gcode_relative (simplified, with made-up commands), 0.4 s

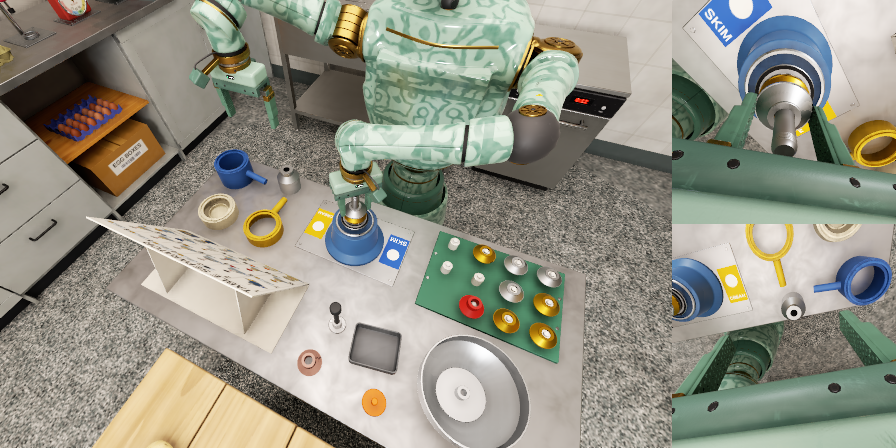R 440 -332 324, -1 1 -100, 0 -100 -1, 110. L 464 -62 149, -1 0 -100, 67 -74 0, 55. Base. Camera 901 115 758, -50 -27 -82, -42 90 -4

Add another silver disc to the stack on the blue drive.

T2 G91 G1 X0.0 Y0.2 Z-13.9 A0.0 B0.0 C0.0 S45.4
